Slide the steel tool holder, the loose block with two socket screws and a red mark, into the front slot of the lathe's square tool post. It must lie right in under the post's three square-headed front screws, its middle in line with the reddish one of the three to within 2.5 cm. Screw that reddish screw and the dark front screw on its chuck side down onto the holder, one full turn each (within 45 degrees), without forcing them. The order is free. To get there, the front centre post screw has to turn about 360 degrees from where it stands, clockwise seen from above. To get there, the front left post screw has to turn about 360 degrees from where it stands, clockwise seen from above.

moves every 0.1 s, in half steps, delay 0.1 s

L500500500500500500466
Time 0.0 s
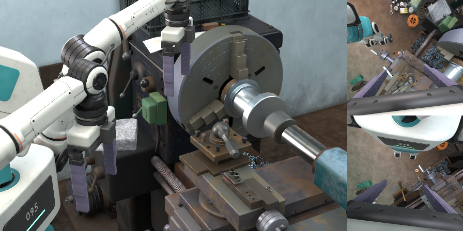C529 R461681502500600500533500595128e413635447 L505671610500600500533500594128e449632569

L504504495500502500500
L512508486500506500500
L526516468500512500500
L540526451500520500500
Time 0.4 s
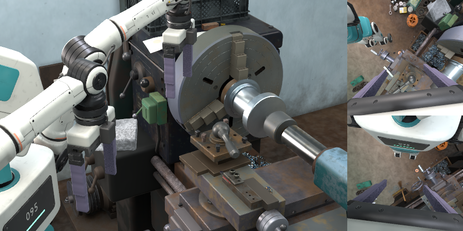C529 R461681502500600500533500595128e413635447 L508673606500600500537500593110e450633567

L551532438500526500500
L556536429500528500500e522514476
L558538425500530500500e523516477
L561538425499530498500e534524469
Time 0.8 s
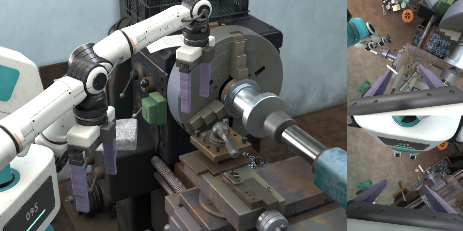C529 R461681502500600500533500595128e413635447 L520681591500600501556500583094e455636561

L561540425499530498500e539530465
L561540425499530498500
L560540424499530498500
L559540426500530500500
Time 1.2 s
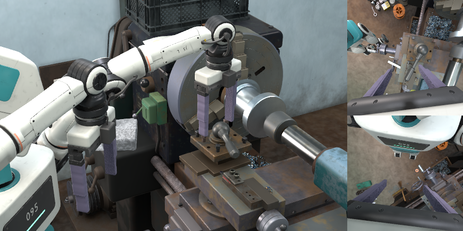C529 R461681502500600500533500595128e413635447 L533690574500600500574500568094e464643555

L561542428500530500500
L560546431499528498500
L554554446499526498500e543552484
L544564466499520498500e538548481
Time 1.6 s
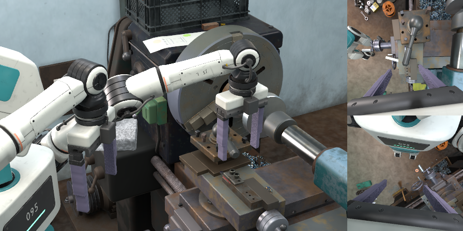C529 R461681502500600500533500595128e413635447 L546700560500600501587500550094e474654552

L536574487499514498500
L525576506499508498500
L514562515499504498500
L505540514
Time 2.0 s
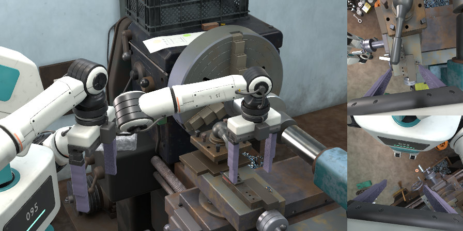C529 R461681502500600500533500595128e413635447 L552716560500600500590500543094e478660549

L502520509
L501508504
hold
hold
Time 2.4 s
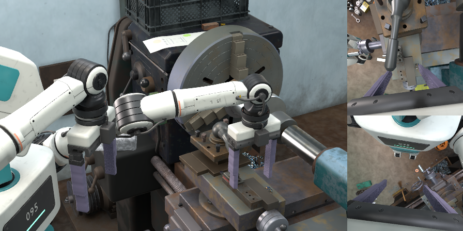C529 R461681502500600500533500595128e413635447 L552719561500600500590500543094e478660549

L500502500500500500484
L500510500
L498520501
L500532503e502514483
L501540502
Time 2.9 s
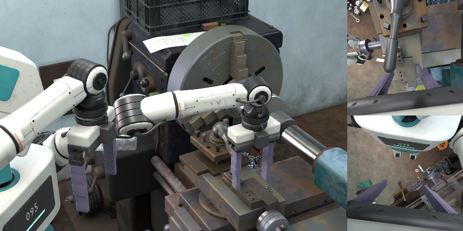C529 R461681502500600500533500595128e413635447 L552722561500600500590500543078e478662547

L501536502
L498524501
L498512501
hold
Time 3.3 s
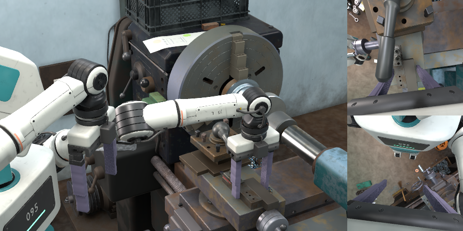C529 R461681502500600500533500595128e413635447 L552729562500600500590500543078e478663545

hold
L500500500500500500460
L500500500500500500460
L500498500500500500460
hold
L500500500
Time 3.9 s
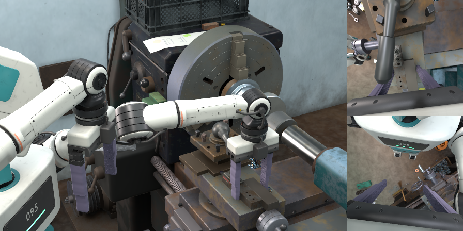C529 R461681502500600500533500595128e413635447 L552729562500600500590500543073e478663545

L500500500500500500460
L500500500500500500490
L499496498500500500490
L497490500500500500490
L495480496
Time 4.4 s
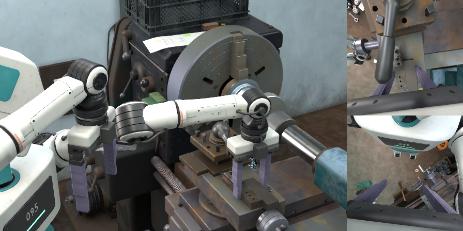C529 R461681502500600500533500595128e413635447 L552729562500600500590500543068e478663545

L492470496
L494464495
L495468496
L496470498
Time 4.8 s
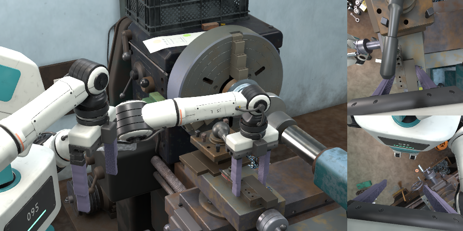C529 R461681502500600500533500595128e413635447 L551725561500600500590500543068e477662544

L498476501
hold
hold
hold
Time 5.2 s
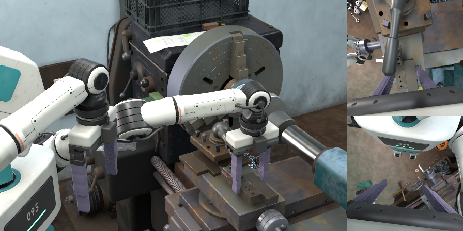C529 R461681502500600500533500595128e413635447 L551724561500600500590500543068e477662545

hold
L496486498
hold
L493484498
L493484498
hold
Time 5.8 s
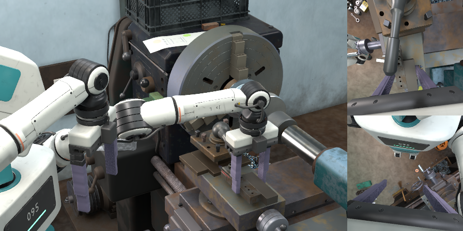C529 R461681502500600500533500595128e413635447 L551723561500600500590500543068e477661544

hold
hold
Le499492506
Le497486515
Le494480522
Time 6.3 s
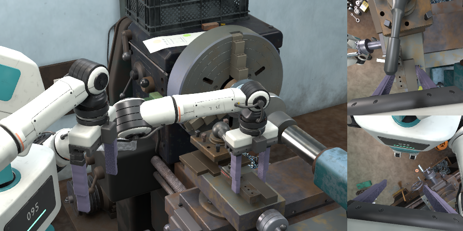C529 R461681502500600500533500595128e413635447 L551723561500600500590500544068e477660545

Le495480526
Le494480525
L488486494e491478515
L477486487e480476500
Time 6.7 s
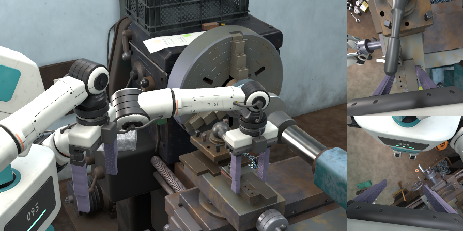C529 R461681502500600500533500595128e413635447 L550723560500600500590500544068e475656549

L460484475500498500500e466472479
L442482464501496502500e449468461
L427482458501494502500e436466453
L421482463501492502500e431466460
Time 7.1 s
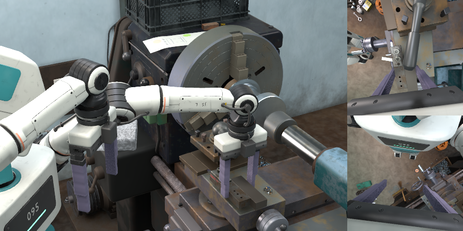C529 R461681502500600500533500595128e413635447 L539723553500600500589500546068e464650542

L427482483501494502500e437464481
L435482507501496502500e446464499
L443484537e457468510
L445486563e466476511
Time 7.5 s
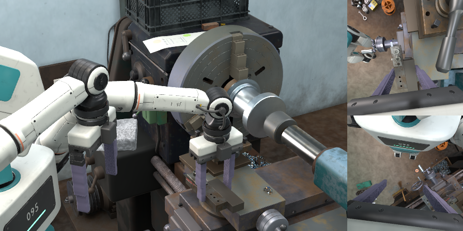C529 R461681502500600500533500595128e413635447 L525722554499600501587500549068e452642539

L448486583e473478518
L449488590e478474527
L451488594e481474535
L451490594e488486524
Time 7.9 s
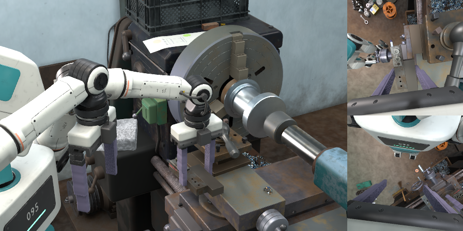C529 R461681502500600500533500595128e413635447 L514722574499600501587500549068e446637544

L450488592e493490521
L450488592e499494516
L453488590
L458490583e507494525
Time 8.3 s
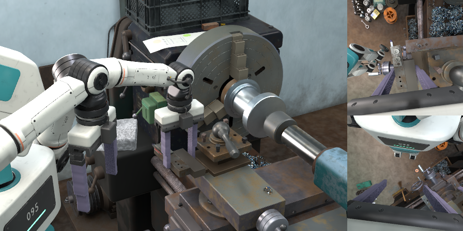C529 R461681502500600500533500595128e413635447 L503722594499600501587500549068e446635549

L473490569e519500518
L490492553e525504519
L507494535e522504518
L515494519e518504517
